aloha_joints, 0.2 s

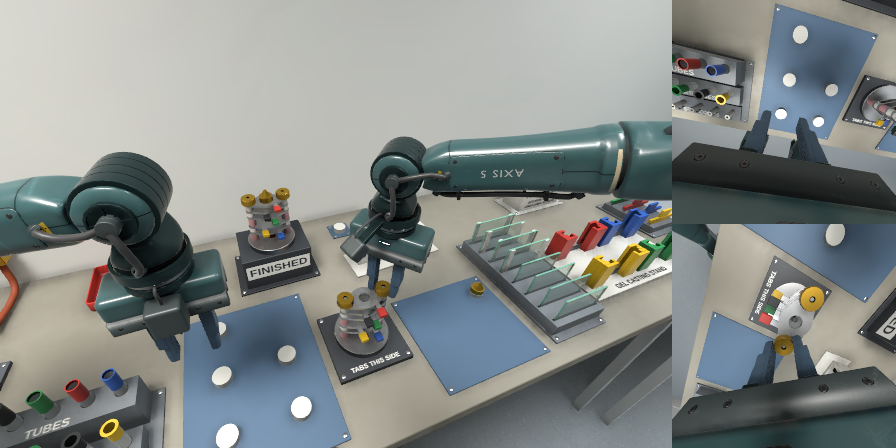R joints 102 25 -108 95 -80 76 96, 464 -79 119, 0 1 -100, 48 88 1, 25. L joints 89 52 -83 130 -87 95 -81, 338 172 157, 0 0 -100, 35 -94 0, 36. Torso joints 367. Base. Head 0 37. Camera 116 0 505, 80 0 -60, -1 -100 0
[1.555, 0.903, -1.452, 2.270, -1.514, 1.658, -1.417, 0.33, 1.785, 0.437, -1.884, 1.663, -1.388, 1.330, 1.676, 0.23, 0.367, 0.000, 0.000, 0.000, -0.005, 0.647]

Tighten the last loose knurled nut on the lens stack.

[1.555, 0.904, -1.451, 2.270, -1.514, 1.658, -1.417, 0.33, 1.800, 0.434, -1.907, 1.668, -1.370, 1.312, 2.215, 0.19, 0.367, 0.000, 0.000, 0.000, -0.005, 0.646]
